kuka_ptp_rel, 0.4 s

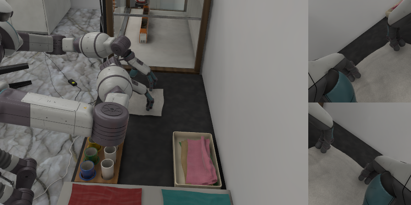R joints 112 21 -94 108 43 -92 101, 708 85 36, 1 0 -100, 98 -22 1, 88, tips 21 4 153, 30 112 154, 6 112 154. L joints 74 53 -42 108 54 -70 21, 761 257 35, 0 0 -100, -94 35 0, 88, tips 21 -4 153, 30 -112 155, 6 -112 154. Torso joints 386. Base. Camera 483 -1104 927, 21 79 -58, 97 -22 5

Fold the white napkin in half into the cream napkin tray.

R: PTP_REL {A1 -0.77, A2 0.02, A3 -0.37, A4 -0.27, A5 -0.88, A6 0.45, A7 0.14}
R: GRIP(88.2)
L: PTP_REL {A1 -0.75, A2 -0.12, A3 -0.15, A4 -0.31, A5 -0.59, A6 0.81, A7 -0.12}
